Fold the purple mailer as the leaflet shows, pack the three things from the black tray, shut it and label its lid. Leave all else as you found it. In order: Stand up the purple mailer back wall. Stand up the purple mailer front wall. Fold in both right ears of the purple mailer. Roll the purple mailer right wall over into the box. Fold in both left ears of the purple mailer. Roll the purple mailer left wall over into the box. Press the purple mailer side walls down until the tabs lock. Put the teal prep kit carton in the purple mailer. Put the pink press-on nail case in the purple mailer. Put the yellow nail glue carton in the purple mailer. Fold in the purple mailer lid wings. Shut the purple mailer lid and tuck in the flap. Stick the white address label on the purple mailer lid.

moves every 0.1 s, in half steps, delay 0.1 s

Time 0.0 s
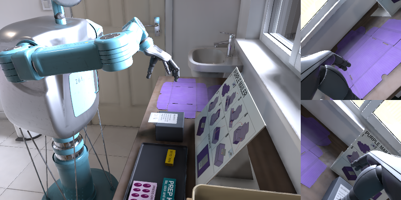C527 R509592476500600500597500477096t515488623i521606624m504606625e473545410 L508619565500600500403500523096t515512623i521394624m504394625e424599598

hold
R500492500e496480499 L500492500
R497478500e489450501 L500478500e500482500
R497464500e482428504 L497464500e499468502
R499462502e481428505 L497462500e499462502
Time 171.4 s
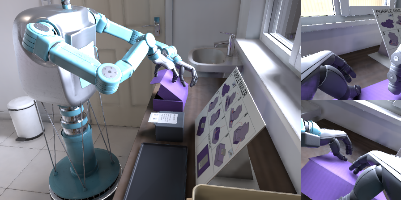C527 R514612526495593535596514477075t515502625i521591626m504592626e456584454 L544625530495578437404514525019t516469624i521435625m504435625e474583620

R501516498491500463500t500507500i500498500 Lt499505501
R504518498492500464500t500501499
R504516498491500466500 L498504499t498506501
R506516499490500467500 Lt498506501
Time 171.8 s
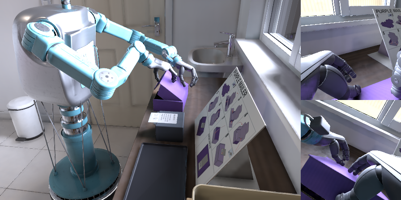C527 R515615526519594529596487477062t516509625i521584626m504588626e452588451 L544625530495578438404514526019t516469624i521435625m504435625e474583620

R506514499490500467500 Lt498507501
R507514498492500471500e489512494
R505510496495500481500 Lt499507501
Lt499508502
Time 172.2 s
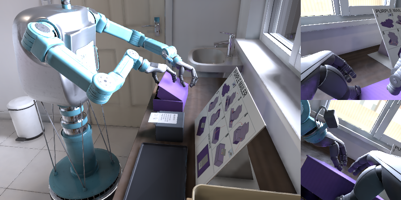C527 R516618526540589523591465479065t516506624i521585626m504588626e450592451 L544625530495578438404514526020t515470624i521435625m504435625e474583620

R504504498
hold
hold
Lt499508501
Lt499509501
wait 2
R500512500497500490500
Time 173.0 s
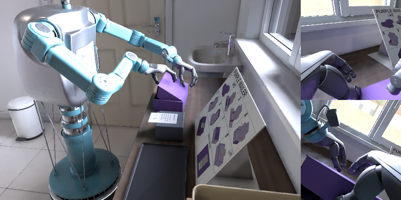C527 R516618526543588523590462479065t516506624i521585626m504588626e449592450 L544625530495578438404515525021t515471624i521435625m504435625e474583620

R494524501495500481500
R492530501494502478500t499507500i500498499m500497499 Lt498509501
R489530501495502481500
R493522502497500488500t499507500i500497500m500497500
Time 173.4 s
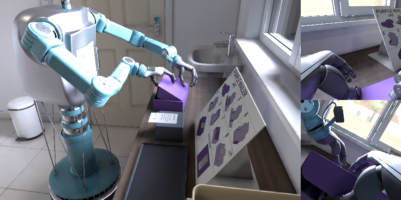C527 R515621526551583521586452480063t516508624i521584626m504587625e447595451 L544625530495578437404515525021t515471624i521435625m504435625e474583620

R497510500t499507500i500496500m500496500
R500504500t500508500i500494500m500495500
hold
Rt500508500
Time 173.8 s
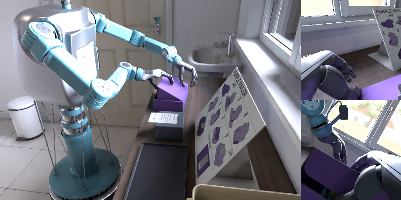C527 R514624527556580520583447481059t516511625i521583626m504586625e445597451 L544625530495578437404514525023t515473624i521435625m504435625e474583620

hold
hold
hold
hold
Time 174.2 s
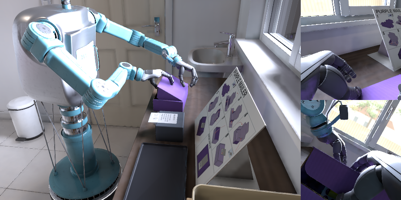C527 R514624527556580519583447481057t516512625i521583626m504586625e445597451 L544625530495578437404514525023t515473624i521435625m504435625e474583620

R499498502501502511500t500504500i500496500m500497500 Lt499507501
R497494500506502522500t500501500i500499500m500499500
R500490500508502526500t500499500i500501500m500501500e517484498 Lt498506501
R504490498506500525500t500502500i500499500m500499500e517480498 Lt498505501
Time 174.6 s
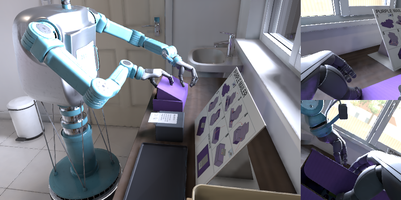C527 R513623527550584521586453479057t516512625i521582626m504585625e446597452 L544625530495578437404514525024t516474625i521435625m504435625e474583620

R506494499504500518500t500509499i500495500m500497500 Lt498504501
R503500500
R497510500500500500500
R496518502500500497500t500507500m500496500 Lt498504501
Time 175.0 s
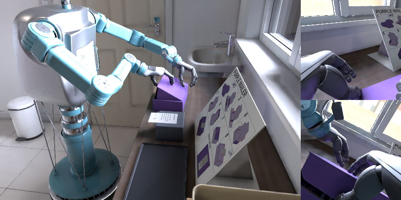C527 R513622527540589523591465478057t516512625i521581626m504586625e448594451 L544625530495578437404514525023t515473625i521435625m504435625e474583620

R497516500500500497500
Rt500505500 Lt498503500
R500506500 Lt498502500
hold
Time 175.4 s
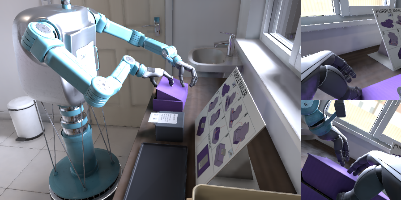C527 R513623527542588523590463478055t516513625i521580626m504586625e447595451 L544625530495578438404514526024t515474625i521435625m504435625e474583620

R500506500500500503500
R500508500501498508500 Lt498501500
R496510502501498511500t500504500m500497500
R489510504497502508500t500501500i500500499m500499500
R483512509493506502500t500499500i500501500m500499500
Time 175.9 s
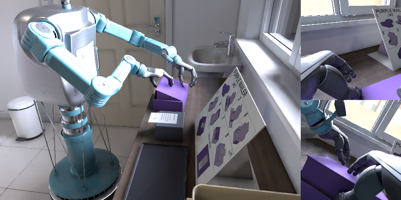C527 R512624527538589524592467479055t516514625i521579626m504587625e447595451 L544626530495578438404514526024t515473625i521435625m504435625e474583620

R477516510488506499500t500497500i500502500m500499500 Lt499500499
R474520511487508497500t500498500i500500501
R478528509488508499500t500498500i500501500m500499500e499510524 Lt501498499
R484530508491506498500t500496500i500503500m500502500 Lt501498500
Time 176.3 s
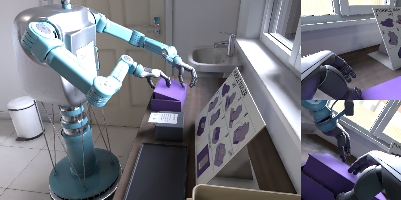C527 R508626528540590515590464477059t516512625i521582626m504590626e447597456 L544626530495578438404514526024t514474624i521435625m504435625e474583620

R489530504t500491500i500510500m500505500
R493530502i500510500m499504500
R497520500m499502500
Ri500500499
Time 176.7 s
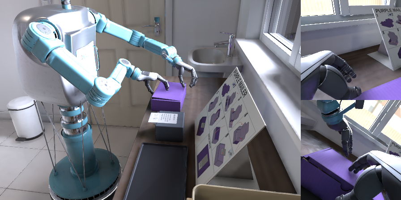C527 R506631529541590511589462476073t516505625i521591626m504595625e446599459 L544626530495578438404514526022t515472624i521435625m504435625e474583620

R500506500
Ri500498500
Rm500499500
hold
R501502498t499500500m500498500 L502498501
R501482498 L502482504501502498500
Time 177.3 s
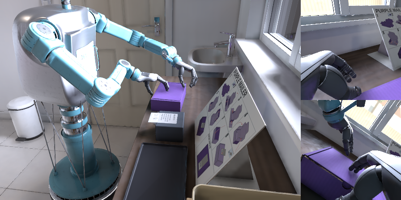C527 R506632529541590511589462476075t516503625i521591626m504597625e446599459 L544626530495578438404514526022t515472624i521435625m504435625e474583620

R501460498t500501500i500499500m500496501 L501466508504506498500t501502500i500498500m500498500
R500452497498500499500m500494501e515482497 L496464515509512494500e508466519
R499462492497500498500i500499500m500499500 L488476519514518488500t500503500i500497500m500497500e506468522
R498470476495500496500t500508500i500494500m500498500 L477484520517522485500t500505500i500495500m500495500
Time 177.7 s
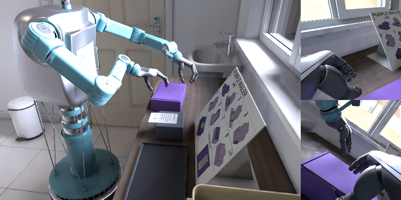C527 R506625529542590510589461476072t515504625i521590626m504591626e448597458 L543620533494581442407516532025t515473624i521433625m504433625e475579622

R498472460495500496500t500503500i500496500m500496500 L465488523518522486500t500503500i500497500m501497500
R497474445492500497500t500507500i500496500m500490500 L454490528518522486500t500507500i500493500m501493500
R494478435492500497500i500494500m500488500e491482443 L446492531517522488500t500503500i500498500m500498500
R493482424495500496500t500509500i500489500m500488500e485480431 L435496536517522488500t500507500i500493500m500493500
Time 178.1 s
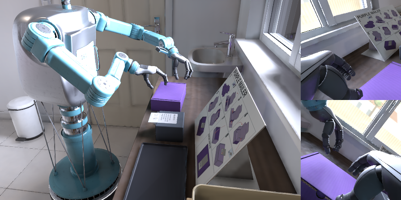C527 R505619519544590506588458478060t515510625i521585626m504585626e448595451 L535618539495588454415521549037t515479624i521427625m504427625e473574629

R490484417495502496500t500510500i500488500m500489500e477480425 L426498541518522486500t500502500i500498500m500498500
R487488415494502495500t500510500i500493500m500495500e470480424 L416500547518524486500t500507500i500493500m500493500
R486490416492500497500t500509500i500494500m500494500 L416500547516522489500t500511500i500490500m500490500
R482496418492500497500t500504500i500495500m500495500 L444502530509514494500t500516500i500485500m500485500
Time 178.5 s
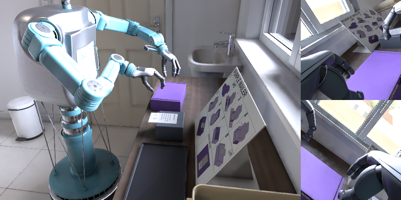C527 R503616502547588502587455479038t516521625i521573626m504574626e443590436 L519617549498594466427522564048t515484624i521422625m504421625e466570641

R479498419494500495500t500504500i500495500m500494500 Lt500515500i500485500m500485500
R475502418494500495500t500505499i500496499m500498499e445476433
R470502417491500496500t500503500i500498500m500498500e443470433
R464502415491502496500t500504499i500497500m500498500e434466435 L500500500500500500500
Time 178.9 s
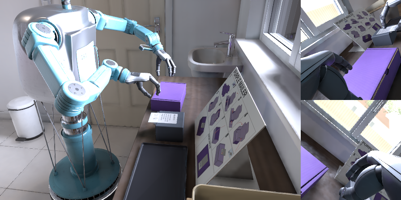C527 R498615484549587498585451482026t516526625i521567625m504568625e432586421 L515618551498595469430521568081t515501624i521405625m504405625e462568645

R460504411492502494500t500507498i500495499m500497499e423462436
R456508406492500494500t499500500i500499500m500499500e409456438
R457508412491500496500i500502500e413452446
R473504444
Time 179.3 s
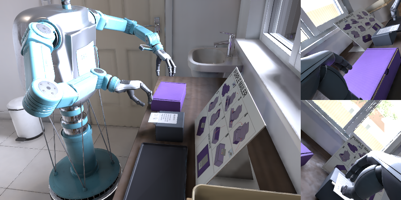C527 R489616465553584492583446485020t515530624i521564625m504566625e416578407 L515618551499595469430521568082t515502624i521405625m504405625e462568645

R490502480t500498500
hold
hold
R496516502496500482500t500501500i500499500m500499500
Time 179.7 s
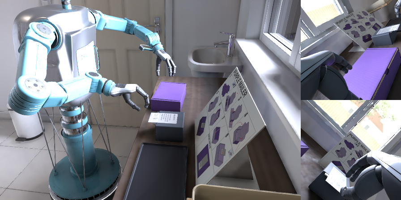C527 R487617460553584491583446486025t515527624i521567625m504566625e408573403 L515618551499595469430521568082t515502624i521405625m504405625e462568645

R492534501494502465500t500504500i500498500 L500500500
R489542504493502457500t500501500i500499500
R493540502493500457500
R504540501493500460500
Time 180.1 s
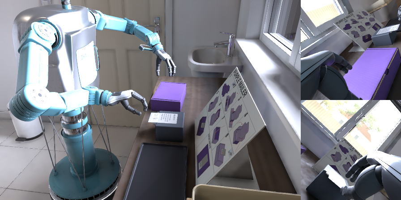C527 R486622460572568487567427488021t515529624i521565625m504566625e407581406 L515618551499595469430521568082t515502624i521405625m504405625e462568645

R516538499494500465500
R524524498495500476500
R531510496499500489500e520510513
R532502494e521500506
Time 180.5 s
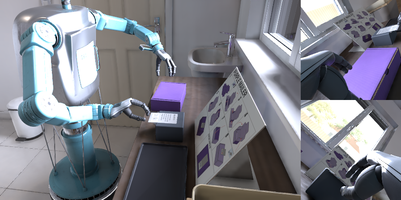C527 R490628460585551485550414491022t515528624i521566625m504565625e408590412 L515618551499595469430521568082t515502624i521405625m504405625e462568645

R529500495t500502500i500498500m500497500e518498503
R518500496t500504500i500496500m500495500
Ri500496500m500495500
Rt500504500i500496500m500495500
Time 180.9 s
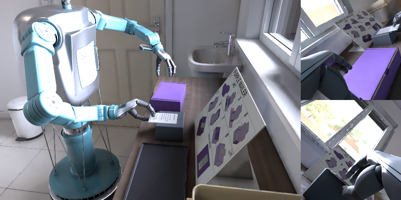C527 R495628459585550485549413491017t515531624i521563625m504562625e411590413 L515618551499595469430521568082t515502624i521405625m504405625e462568645

Rt500504500i500496500m500495500
Rt500504500i500495500m500495500
Rt500504500i500495500m500495500
Rt500504500i500495500m500495500
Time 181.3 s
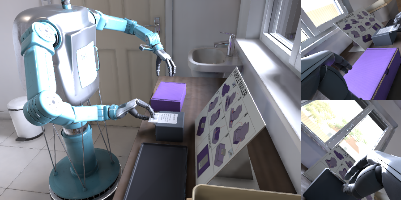C527 R495628459585550485549414491007t515535624i521558625m504556626e411590413 L515618551499595469430521568082t515502624i521405625m504405625e462568645

Rt500504500i500495500m500495500
Rt500502500i500495500m500499499
Rt500503499i500498499m500498499
Rt501508497i500497498m500497498
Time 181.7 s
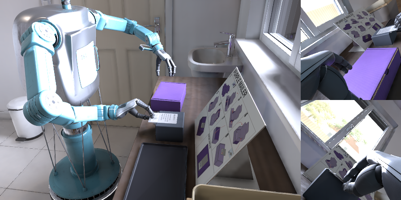C527 R495628459585550485549413491002t515537625i521553626m504553626e411590413 L515618551499595469430521568082t515502624i521405625m504405625e462568645

Rt501513495i499494497m500495498
Ri499494497
R500502500500500500500m500494497
hold
